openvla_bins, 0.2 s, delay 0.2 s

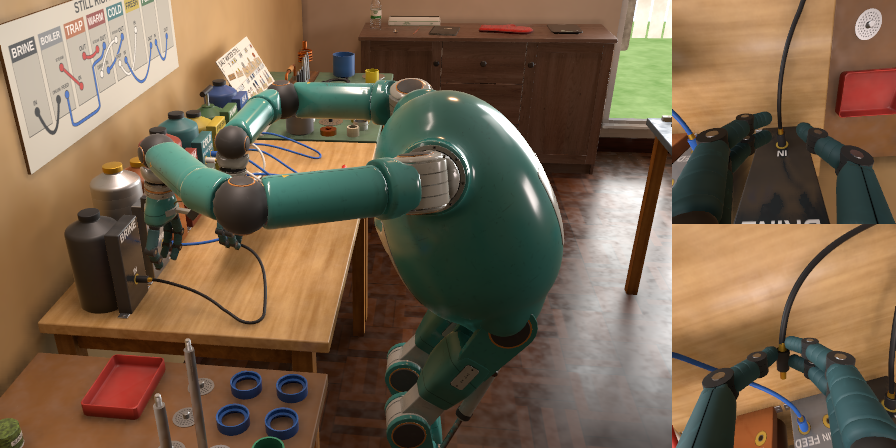R -232 38 1558, -4 91 42, -37 37 -85, 7, tips 0 -14 145, 12 9 147, -12 11 147. L -358 69 1418, -7 88 47, -26 44 -86, 26, tips 0 22 146, 12 -21 147, -12 -21 147. Base. Camera 821, -2 -89 -45

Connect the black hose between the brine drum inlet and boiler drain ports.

102 133 124 130 111 117 0 128 128 128 128 128 128 128 128 128 168 128 116 128 163 146 53 128 128 128 128 128 128 128 128 128 128 128 128
